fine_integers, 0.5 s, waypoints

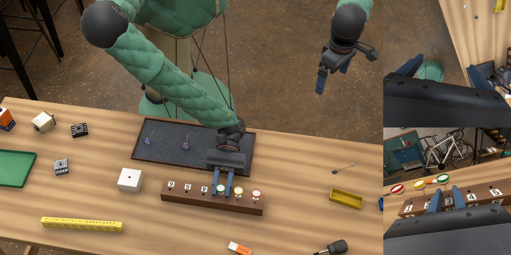R 784 -568 55, 55 -80 -23, -82 -57 0, 26. L 822 -144 234, 0 0 -100, 0 -100 0, 110. Camera 1232 -1063 1165, -47 42 -77, 69 72 -3
78438,-56840,5485,18511,-9685,14708,2627,82250,-14388,23404,-31390,-12,30,11000

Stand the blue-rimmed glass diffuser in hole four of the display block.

73669,-54205,7743,20193,-10814,13110,2627,82252,-14392,23398,-31402,-11,15,11000
